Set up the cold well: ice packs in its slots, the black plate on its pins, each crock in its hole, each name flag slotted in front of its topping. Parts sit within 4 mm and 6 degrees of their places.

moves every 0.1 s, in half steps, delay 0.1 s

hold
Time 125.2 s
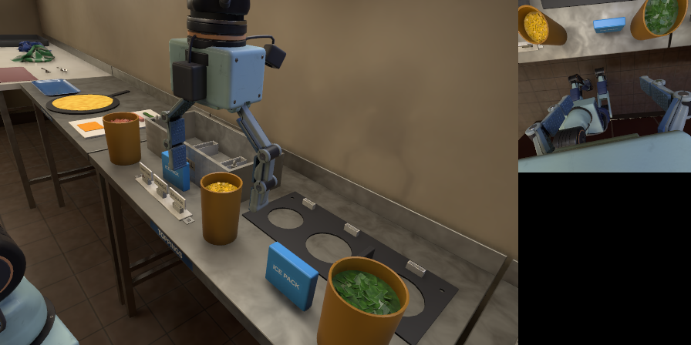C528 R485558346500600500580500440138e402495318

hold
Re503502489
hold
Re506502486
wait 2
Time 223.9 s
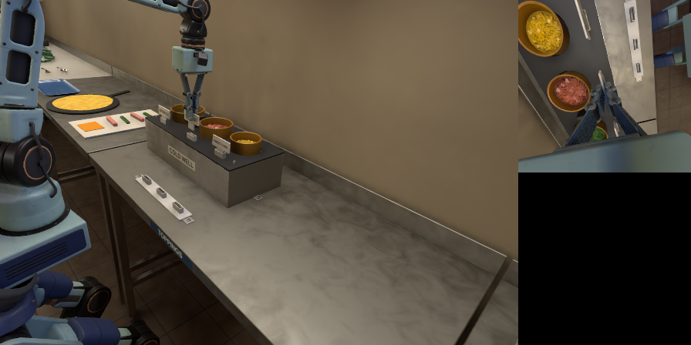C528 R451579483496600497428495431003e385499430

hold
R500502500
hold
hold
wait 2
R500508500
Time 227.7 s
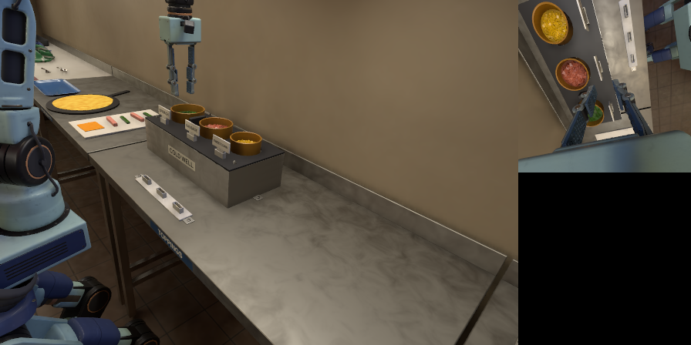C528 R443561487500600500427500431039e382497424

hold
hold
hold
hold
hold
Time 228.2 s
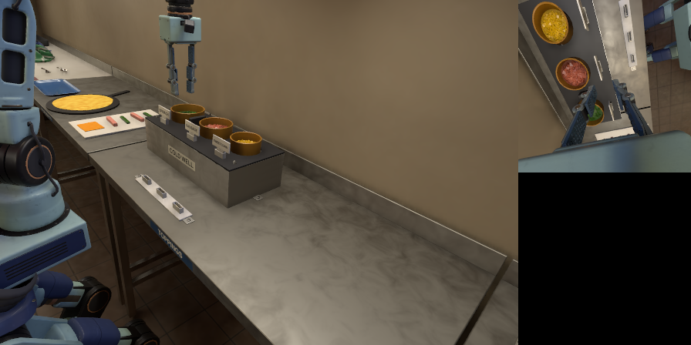C528 R443561487500600500427500431039e382497424

hold
hold
hold
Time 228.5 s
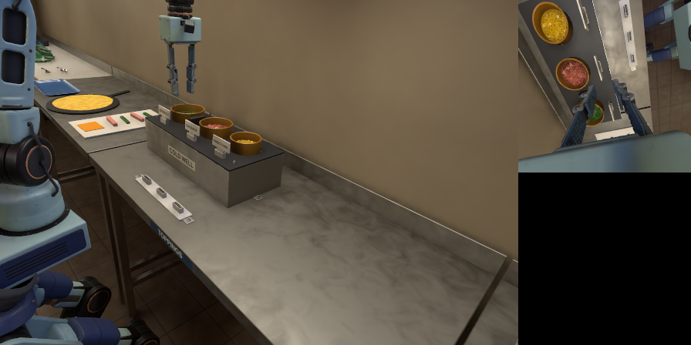C528 R443561487500600500427500431039e382497424

hold
hold
hold
hold
hold
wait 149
done
